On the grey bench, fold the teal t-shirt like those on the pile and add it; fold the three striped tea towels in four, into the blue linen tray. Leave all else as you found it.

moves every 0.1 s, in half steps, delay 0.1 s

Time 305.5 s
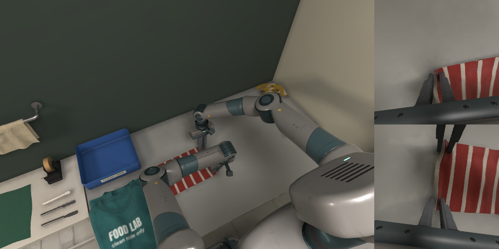C553 R508781415501598482410493458015e574671395 L524780382487598513409494458017e461698330

R496502494500500500494 L490504493500498500494
R494504493500500500494 L492504494500498500494
R494504493 L492504494
R494504495 L490504493
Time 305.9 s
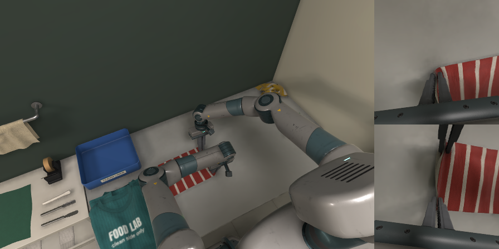C553 R507780414501598481410493458006e574671395 L523780381487598513410494458009e460698329

R494504495
hold
hold
R502504496
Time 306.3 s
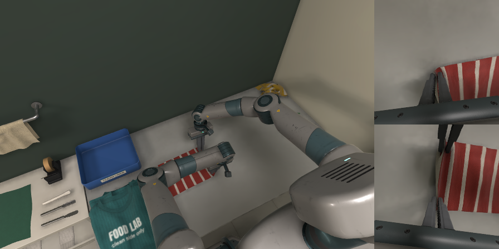C553 R506780414501598481410493458006e573672395 L522780381487598513410494457009e459698329

hold
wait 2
R502492496501500498500 L495492496
R500480496 L494480495500500500500
R497458496502500496500 L492460494501500498500
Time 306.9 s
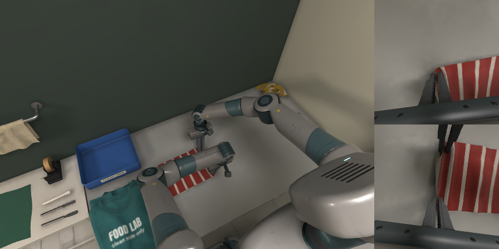C553 R506780414501598481410493458006e573672395 L522780380487598513410494457004e459698329

R493440497503500495500 L490444493502502496500
R490428493503500495500 L487434490
R485428489501500494500 L484430488502500496500
R479428488501500494500 L479430488
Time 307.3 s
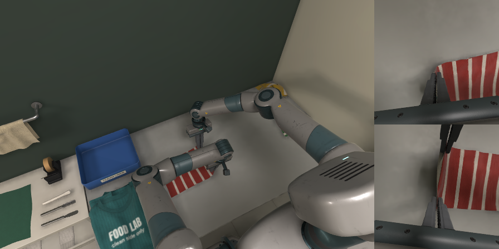C553 R505772413503598483410495458006e573666396 L520772380489598514409496458004e455695329

R475432486 L475432486501500498500
R472434485502500496500 L472436485501500498500
R468436483 L468436483
R465438479 L465440479501500498500
